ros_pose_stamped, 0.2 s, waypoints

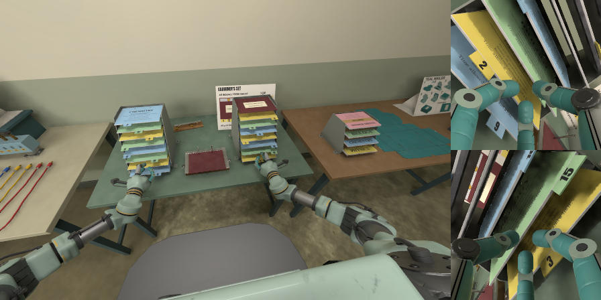R 619 -305 67, 98 0 -21, -21 0 -98, 18, tips 0 -17 147, 15 8 147, -15 8 147. L 607 311 106, 98 0 -21, 21 0 98, 17, tips 0 17 147, 15 -8 147, -14 -8 147. Base. Head -9 47. Camera 104 -13 719, 67 -11 -73, -16 -99 0
right_pose: {position: {x: 0.6188, y: -0.3054, z: 0.0669}, orientation: {x: -0.549, y: 0.549, z: -0.444, w: 0.447}}
right_gripper: {position: 0.0177}
right_thumb: {thumb_x: 0.0000, thumb_y: -0.0169, thumb_z: 0.1467}
right_index: {index_x: 0.0147, index_y: 0.0081, index_z: 0.1468}
right_middle: {middle_x: -0.0147, middle_y: 0.0081, middle_z: 0.1468}
left_pose: {position: {x: 0.6065, y: 0.3112, z: 0.1059}, orientation: {x: 0.549, y: 0.550, z: 0.446, w: 0.445}}
left_gripper: {position: 0.0173}
left_thumb: {thumb_x: 0.0000, thumb_y: 0.0167, thumb_z: 0.1468}
left_index: {index_x: 0.0146, index_y: -0.0083, index_z: 0.1465}
left_middle: {middle_x: -0.0141, middle_y: -0.0084, middle_z: 0.1466}
base: {forward: 0.0000, left: 0.0000, turn_left: 0.000}
head: {pan: -0.161, tilt: 0.820}

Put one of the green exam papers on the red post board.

right_pose: {position: {x: 0.6418, y: -0.3027, z: 0.0639}, orientation: {x: -0.550, y: 0.549, z: -0.444, w: 0.446}}
right_gripper: {position: 0.0180}
right_thumb: {thumb_x: 0.0000, thumb_y: -0.0170, thumb_z: 0.1460}
right_index: {index_x: 0.0147, index_y: 0.0088, index_z: 0.1471}
right_middle: {middle_x: -0.0148, middle_y: 0.0088, middle_z: 0.1471}
left_pose: {position: {x: 0.6064, y: 0.3111, z: 0.1059}, orientation: {x: 0.549, y: 0.549, z: 0.445, w: 0.445}}
left_gripper: {position: 0.0174}
left_index: {index_x: 0.0143, index_y: -0.0087, index_z: 0.1467}
left_middle: {middle_x: -0.0145, middle_y: -0.0080, middle_z: 0.1467}
base: {forward: -0.0002, left: 0.0000, turn_left: 0.000}
